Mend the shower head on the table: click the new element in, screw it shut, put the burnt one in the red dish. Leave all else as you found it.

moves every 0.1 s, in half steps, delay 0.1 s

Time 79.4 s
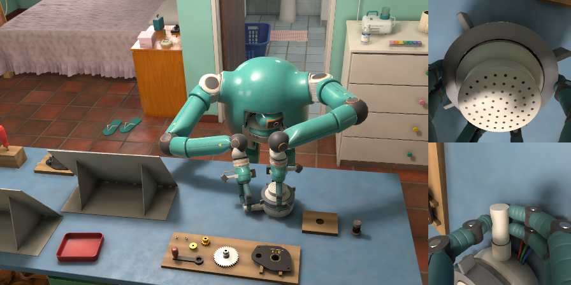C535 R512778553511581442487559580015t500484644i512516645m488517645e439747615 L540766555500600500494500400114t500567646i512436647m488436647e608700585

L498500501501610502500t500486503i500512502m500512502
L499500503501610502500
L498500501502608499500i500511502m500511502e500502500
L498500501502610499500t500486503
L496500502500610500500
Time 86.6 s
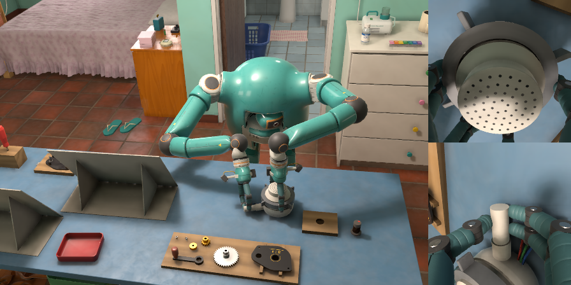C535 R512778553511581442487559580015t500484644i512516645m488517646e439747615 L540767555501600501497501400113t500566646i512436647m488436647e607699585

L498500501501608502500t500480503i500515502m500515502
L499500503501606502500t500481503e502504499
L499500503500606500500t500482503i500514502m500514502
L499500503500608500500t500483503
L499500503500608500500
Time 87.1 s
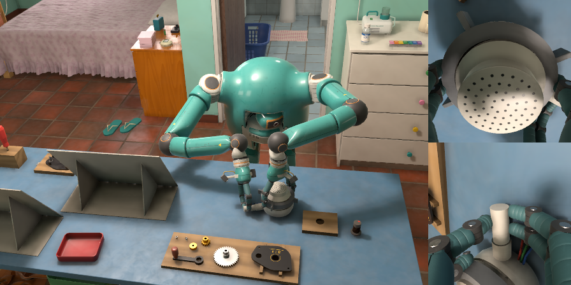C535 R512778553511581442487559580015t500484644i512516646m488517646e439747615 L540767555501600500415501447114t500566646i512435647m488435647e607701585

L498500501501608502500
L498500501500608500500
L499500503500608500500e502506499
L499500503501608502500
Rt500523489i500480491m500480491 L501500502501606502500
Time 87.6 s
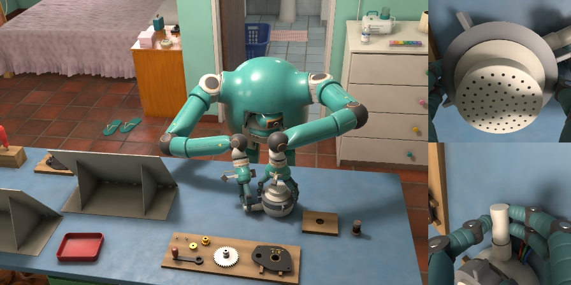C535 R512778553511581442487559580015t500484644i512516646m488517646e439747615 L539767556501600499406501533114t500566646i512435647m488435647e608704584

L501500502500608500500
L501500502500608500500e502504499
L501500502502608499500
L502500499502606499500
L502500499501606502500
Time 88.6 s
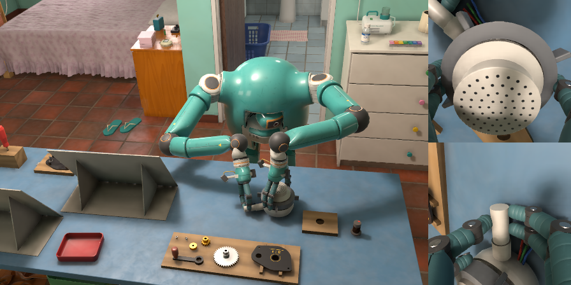C535 R512778553511581442487559580015t500484644i512516645m488517645e439747615 L540767556499600500569501573114t500566646i512435647m488435647e609708584

hold
hold
L501500502502500499500
hold
hold
L500498500t500492502i500507502m500507502
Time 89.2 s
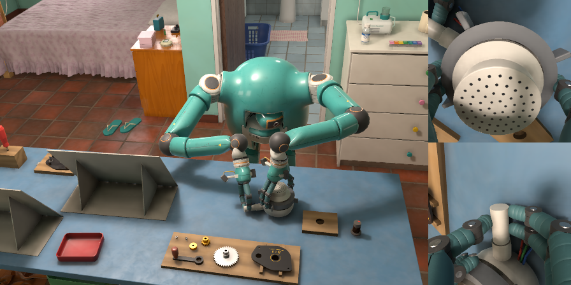C535 R512778553511581442487559580015t500484644i512516645m488517646e439747615 L540767556499600500578501562114t500566646i512435647m488435647e610709584

L500494500t500499500i500500501m500500501
L500484500t500501500i500498500m500498500
L500474500500494500500t500503500i500498500m500498500
L500470500500472500500t500504500i500497500m500497500
L500474500499448498500t500507500i500494500m500494500
L500484500499422498500i500495500e497478503
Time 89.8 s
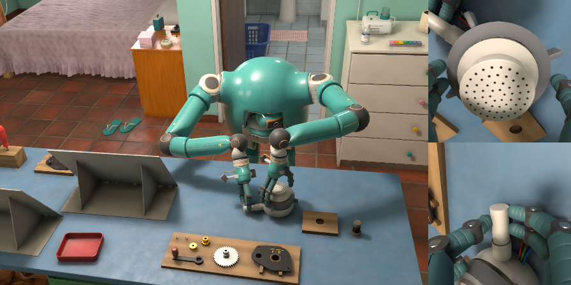C535 R512778553511581442487559580015t500484644i512516645m488517646e439747615 L540763556499600500573501569121t500570646i512432647m488431647e610706584

L498494501500402500500i500497500m500497500
L500500500500392500500
L500502500500390500500
L500498500500392500500
L498500501500392500500e498488501
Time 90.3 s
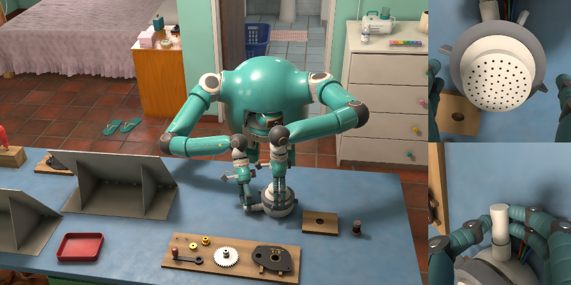C535 R512778553511581442487559580015t500484644i512516645m488517645e439746615 L540761556500600499494501600126t500575646i512426647m488426647e609703585

L499500498500392500500
L499500498499390498500
L499498498499390498500
L500500500500392500500
L500500500500392500500e500484504
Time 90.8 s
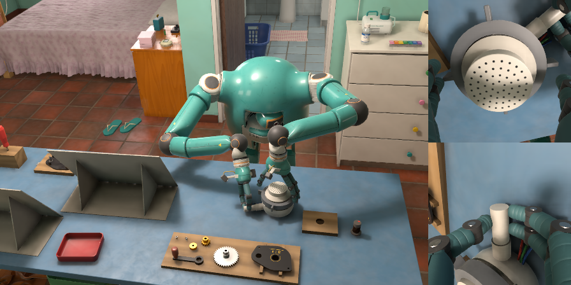C535 R512778553511581442487559580015t500484644i512516645m488517645e439746615 L539760556501600499418501557126t500575646i512426647m488426647e608701585

L500500500500390500500
L500500500499390498500
L502502499499392498500
L499500498500392500500
L499498498500392500500
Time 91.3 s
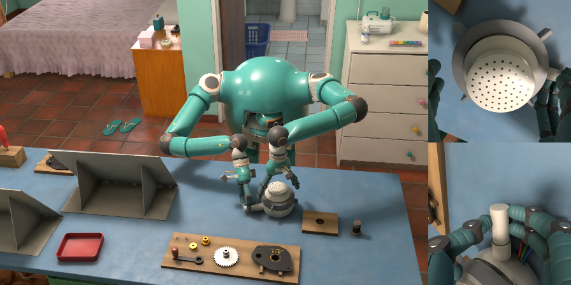C535 R512778553511581442487559580015t500484644i512516645m488517645e439746615 L539761556501600500412501453126t500575646i512426647m488426647e607698586

L502500499499390498500e498482505
L503502501499394498500
L500510500500408500500
L502520499500428500500
L502530499500456500500
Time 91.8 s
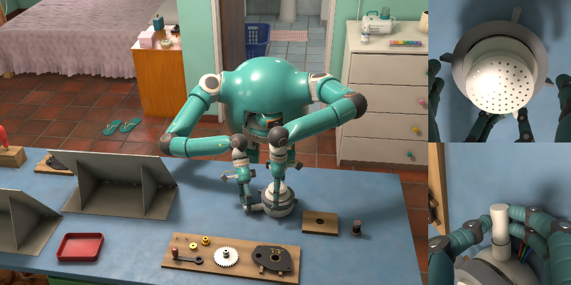C535 R512778553511581442487559580015t500484644i512516645m488517645e439747615 L539761555501600500480501402126t500575646i512426647m488426647e607695586

L501532502500480500500
L501522502
hold
hold
Lt500496500i500504500m500504500
Lt500488500i500512500m500512500
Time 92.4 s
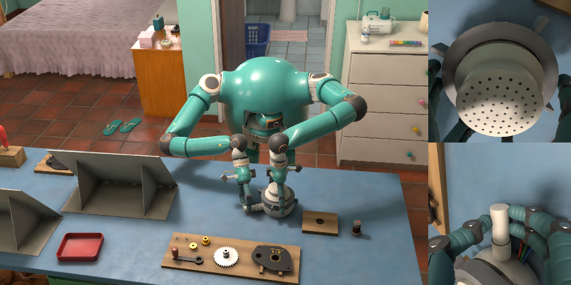C535 R512778553511581442487559580015t500484644i512516645m488517645e439747615 L540767555500600501509501400126t500575646i512426647m488426647e607697586

Li500511500
Lt500492500i500506500
Lt500495503i500502502m500502502
Lt500482505i500512504m500512504
Lt500469505i500523505m500523505
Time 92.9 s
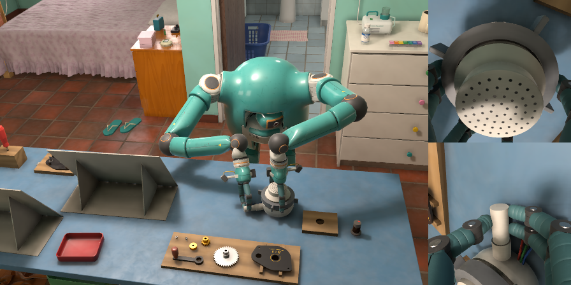C535 R512778553511581442487559580015t500484644i512516645m488517645e439747615 L540767555500600501509501400116t500568645i512434647m488434647e607697586

Li500524504m500524504
L500500500500502500500t500468501i500526502m500526502
L498502501500520500500
L498502501500544500500i500525502
L498500501500572500500
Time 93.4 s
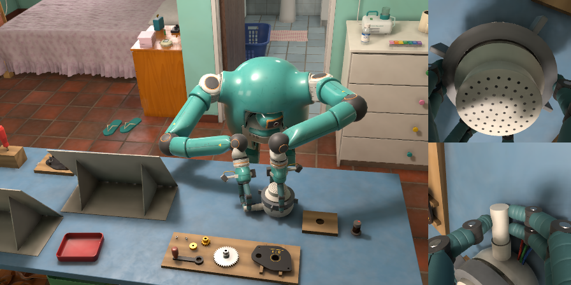C535 R512778553511581442487559580015t500484644i512516645m488517645e439747615 L540767555500600501503501400113t500566646i512436648m488436648e607697586

L498500501500592500500e502506499
L497500503501602502500
L497500503501606502500
L499500503500606500500
L498500501498606501500
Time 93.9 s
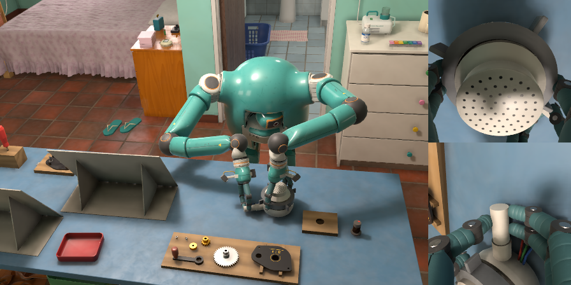C535 R512778553511581442487559580015t500484644i512516645m488517645e439747615 L540767555501600501430501429113t500566646i512436648m488436647e607700585

L499500503501606502500e503506501
L499500503501606502500
L499500503501602502500
L501500502500600500500
L501500502500592500500
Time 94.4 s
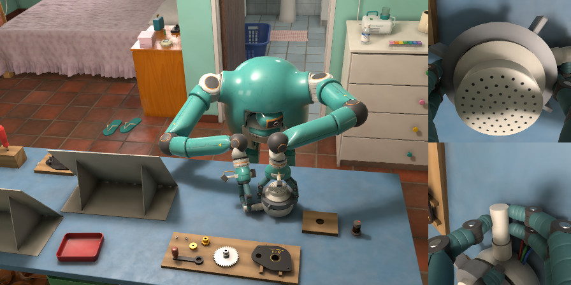C535 R512778553511581442487559580015t500484644i512516645m488517645e439746615 L539767556501600500400501508113t500565646i512436648m488435647e608702585

L501500502501582502500
L501500502501572502500e504500500
L502500499501564502500
L502500499501556502500
L502500499501548502500
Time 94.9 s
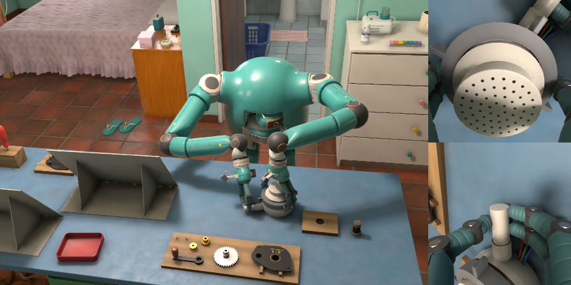C535 R512778553511581442487559580015t500484644i512516645m488517645e439747615 L539767556500600499438501578113t500565646i512436648m488435647e608704584

L500500500502542499500
L501500502502538499500
L501500502501534502500
L502500499501532502500
L500500500502528499500
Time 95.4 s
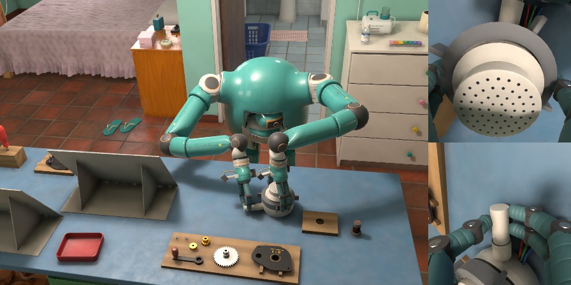C535 R512778553511581442487559580015t500484644i512516645m488517645e439747615 L539767556500600499469501595113t500565646i512435647m488435647e609705584

L499500503502524499500
L499500503502522499500
L502498504503520501500
L500498504503514501500
Lt500470502i500527503m500528503
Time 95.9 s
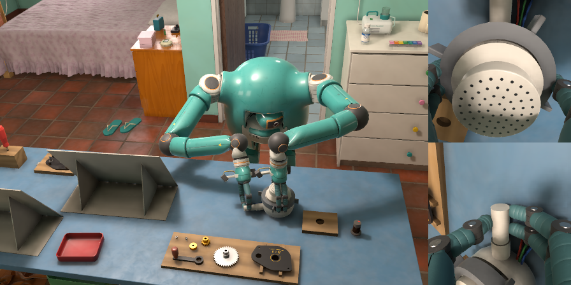C535 R512778553511581442487559580015t500485644i512517645m488517645e439747615 L540767555500600499489501599113t500564646i512434647m488434647e609706584

hold
hold
R498498496t500512495i500489496m500489496 L499500507502500499500
R497494499t500501500i500499500m500499500 L499500507502494499500
R494482502t500499500i500501500m500501500 L500498504502494499500
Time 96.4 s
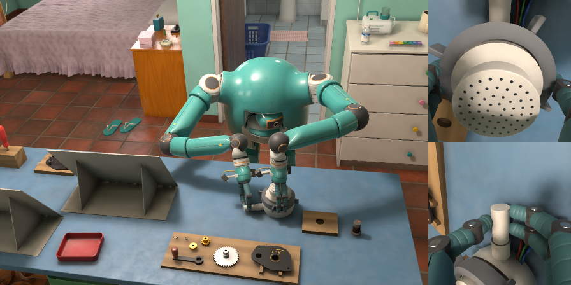C535 R512778553511581442488559580016t500484644i512518646m488518646e439747615 L540767555500600499489501599113t500564646i512434647m488434647e609706584

R491466508t500497500i500502500m500502500 L501500502500494500500
R485446522t500496500i500503500m500503500
R481432532t500493500i500505500m500505500 L500498500500496500500
R480424535t500493500 L500498500502482499500
R483420531i500504500m500503500 L498498501502464499500
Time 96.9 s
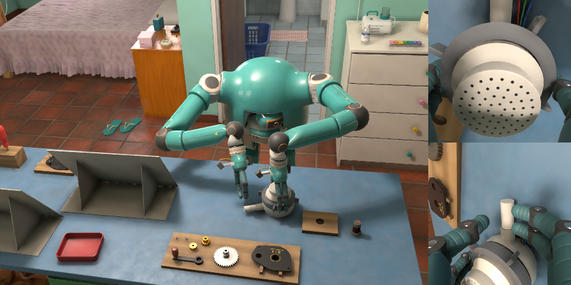C535 R508765558511581442487559580027t500478645i512522646m488522646e435741615 L540767556500600499483501599113t500564646i512435647m488434647e609706584

R483418531t500497501 L498500501500444500500e498492501
R480418535i500501501m500501501 L500500500500428500500
R478418536500498500500 L500498500500420500500
R480424530m500501500e479430511 L500498500500418500500
R488454518e482446510 L500500500500420500500
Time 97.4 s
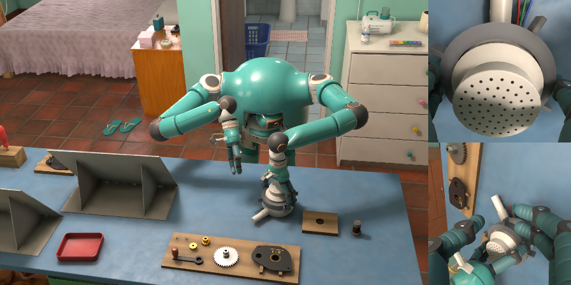C535 R503743567512580442486559579034t500474646i512525647m488525647e431729615 L539767556501600499431501572113t500564646i512435647m488434647e608704584

R497482508e493474505 L499500498500422500500
L499500498500436500500
L500498500500454500500
L500498500500476500500
L500498500500492500500
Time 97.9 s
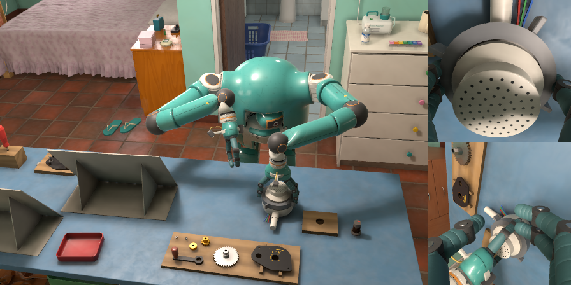C535 R502739569512581442486559579034t500474646i512525647m488525646e429722616 L539767556501600500403501525113t500564646i512435647m488434647e608702585

hold
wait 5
L499496503t500485503i500513503m500514503
Lt500501500i500500501m500500501
L500494500t500501500i500498500m500498500
L500492500t500502500i500497500m500497500
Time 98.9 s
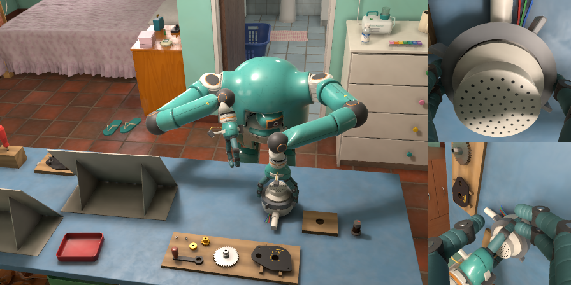C535 R502739569512581442486559579034t500474646i512525647m488525646e429722616 L539767556501600500402501522116t500567646i512433647m488433647e608702585

L500484500t500502500i500497500m500497500
L500476500t500505501i500495500m500495500
L502460499t500507500i500496500m500496500
L500446500
L500436500t500502499i500499500m500499500
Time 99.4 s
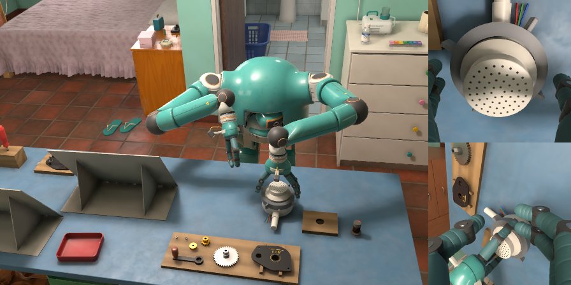C535 R502739569512581442486559579034t500474646i512525647m488525646e429722616 L539760556501600500402501522126t500574646i512427647m488427647e608700585

L507434497496498502500
L538438482480496504500
L572448465462492508500e586464533
L594462455453490512500e613474545
L601476452449490513500
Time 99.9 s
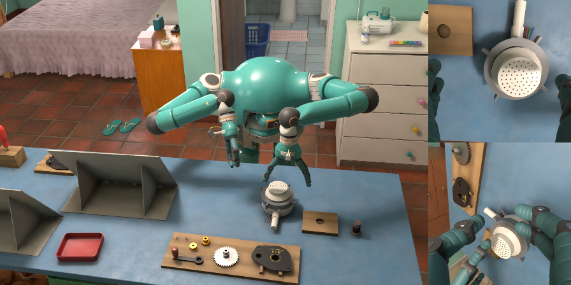C535 R502739569512581442486559579034t500474646i512525647m488525646e429722616 L550744550497598480402500518126t500575646i512426647m488426647e617691590

L602492449448490511500
L604504448451488508500
L601514447455488506500
L601522447458488503500
L600532448459488500500
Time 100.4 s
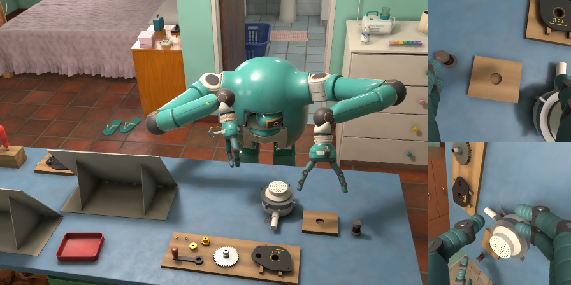C535 R502739569512581442486559579034t500474646i512525647m488525646e429722616 L577743535493579439400498508126t500575646i512426647m488426647e645694604

L598538449462488499500e549524542
L595544448464488498500
L588542451466488497500
L557528471478492499500
hold
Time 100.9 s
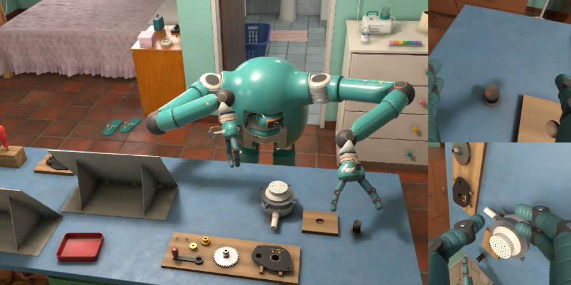C535 R502739569512581442486559579034t500474646i512525647m488525646e429722616 L602753522502556417400500497126t500575646i512426647m488426647e658702614

L502498499
hold
L499502498t500496500i500504500m500504500
L497514499t500488500i500512500m500512500
L497526499t500488500
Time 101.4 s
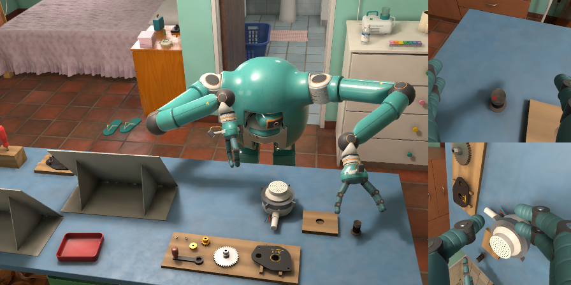C535 R502739569512581442486559579034t500474646i512525647m488525646e429722616 L603754521503554416400500497126t500572646i512429647m488429647e659703615

L497532499t500490499i500510499m500510499
L497532499t500493499i500510499m500510499
L498534501t500495500i500510500m500511500
L498534501t500495500i500511500m500512500
L500532500t500494500i500512500m500512500
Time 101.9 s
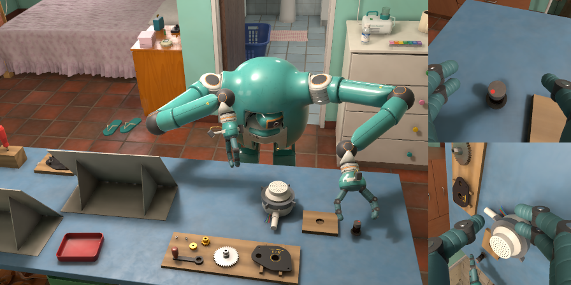C535 R502739569512581442486559579034t500474646i512525647m488525646e429722616 L602763521503554416400500497093t500557646i512447647m488447647e658706613

L500532500t500492500i500511500m500512500
L500532500t500492500i500511500m500512500e494510492
L500532500t500491500i500512500m500512500e494506492
L500524500t500491500i500512500m500511500
L500516500t500491500i500505500m500505500
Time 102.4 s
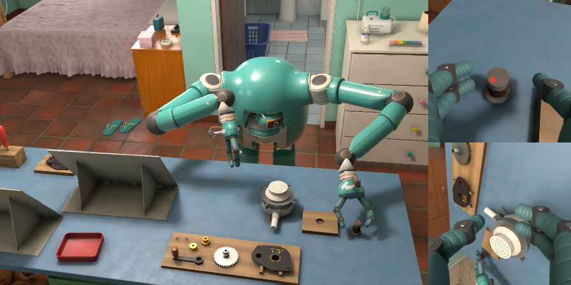C535 R502739569512581442486559579034t500474646i512525647m488525646e429722616 L602771521503554416400500497064t500546646i512464647m488465647e657709610

Lt500491500i500505500m500504500
Lt500489500
Lt500494499i500507499m500507499
Lt500498500i500501500m500501500
Lt500496499i500503499m500503499
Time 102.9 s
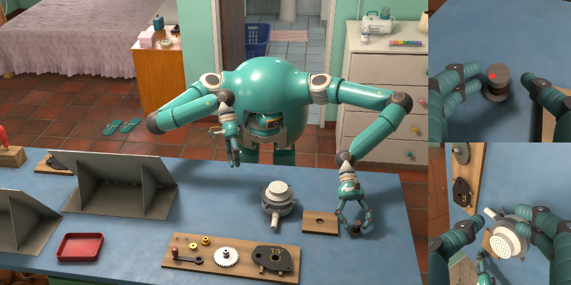C535 R502739569512581442486559579034t500474646i512525647m488525646e429722616 L602772521503554416400500497045t500533645i512471647m488471647e656710610

Lt500497500i500503500m500503500
L500502500t500489500i500512500m500511500
Lt500489501m500511501
L500500500t500489500i500511500m500511500
L500498500t500490500i500505500m500505500
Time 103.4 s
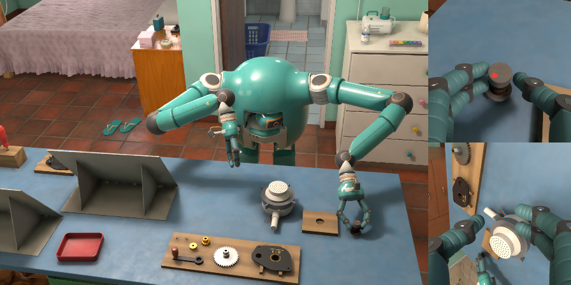C535 R502739569512581442486559579034t500474646i512525647m488525646e429722616 L602773521503554416400500497023t500522646i512482647m488482647e656710610

L498496501t500496499i500503499m500504499
L498490501t500485494i500511495m500512495
L500482500t500476488i500519491m500521491
L500470500t500473486i500521491m500523490
L502454499501500497500t500473486i500522491m500524490
